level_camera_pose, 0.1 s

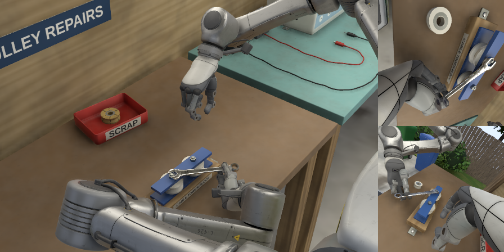R 41 729 980, 7 99 -13, -62 -6 -78, 10, tips 17 32 122, 18 70 124, 7 47 80, -11 44 71. L 93 792 841, -16 -4 99, 9 -100 -3, 0, tips 17 -41 134, 26 -57 136, 7 -57 136, -11 -46 60. Base. Camera 861, 0 61 79, 100 -1 0
R510682495507599487438494422010t500500500i500500500m500500500r500500500 L523698460484496599509400497000t500500500i500500500m500500500r500500500 B500500500

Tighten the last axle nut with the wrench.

Rt500499500 L523699461484497599508400498000t497491497i498506498m499504498
